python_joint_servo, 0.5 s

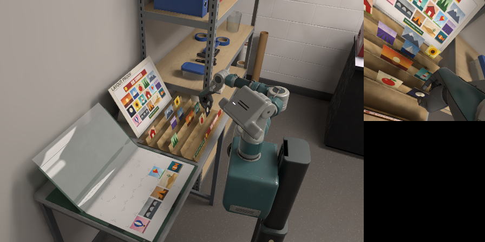R joints 90 115 -93 89 92 -61 -9, 280 -657 55, -19 4 -98, 93 -31 -19, 8, tips 15 30 124, 15 64 125, 6 43 74, -10 40 66, -21 39 60. Torso joints 655. Base. Camera 117 784 1084, 16 -77 -62, -97 -23 3
arm.servo_j([1.577, 2.000, -1.628, 1.545, 1.611, -1.065, -0.158])
arm.gripper.move(0.008)
arm.move_thumb(0.015, 0.030, 0.124)
arm.move_index(0.015, 0.064, 0.125)
arm.move_middle(0.006, 0.043, 0.074)
arm.move_ring(-0.010, 0.040, 0.066)
arm.move_little(-0.021, 0.039, 0.060)
torso.move(0.655)
base.move(0.000, 0.000, 0.000)

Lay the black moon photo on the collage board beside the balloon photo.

arm.servo_j([1.577, 2.001, -1.628, 1.548, 1.608, -1.063, -0.155])
arm.gripper.move(0.001)
arm.move_thumb(0.015, 0.035, 0.124)
arm.move_index(0.016, 0.059, 0.125)
arm.move_little(-0.021, 0.040, 0.059)
